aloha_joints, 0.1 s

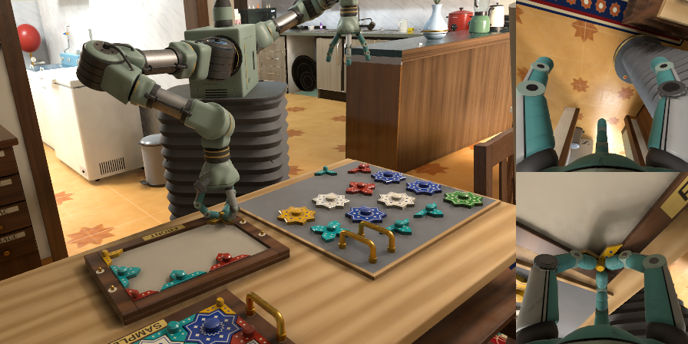R joints 76 123 -108 131 -125 73 33, 113 -526 24, 0 0 -100, -73 68 0, 16, tips 0 -17 131, 13 7 131, -13 7 132. L joints 118 50 -95 112 -109 122 -69, 420 243 299, 0 0 -100, 0 -100 0, 142, tips 0 82 147, 71 -41 147, -71 -41 147. Torso joints 340. Base. Camera 395 -1505 507, -18 92 -34, 98 17 -6
[2.059, 0.866, -1.655, 1.953, -1.902, 2.130, -1.198, 1.00, 0.000, 0.082, 0.147, 0.071, -0.041, 0.147, -0.071, -0.041, 0.147, 1.324, 2.147, -1.893, 2.282, -2.189, 1.280, 0.574, 0.11, 0.000, -0.017, 0.131, 0.013, 0.007, 0.131, -0.013, 0.007, 0.132, 0.340, 0.000, 0.000, 0.000]

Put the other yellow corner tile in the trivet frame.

[2.059, 0.866, -1.655, 1.953, -1.902, 2.130, -1.198, 1.00, 0.000, 0.082, 0.147, 0.071, -0.041, 0.147, -0.071, -0.041, 0.147, 1.317, 2.155, -1.873, 2.287, -2.180, 1.291, 0.564, 0.12, 0.000, -0.017, 0.132, 0.013, 0.007, 0.132, -0.013, 0.007, 0.132, 0.340, 0.000, 0.000, 0.000]
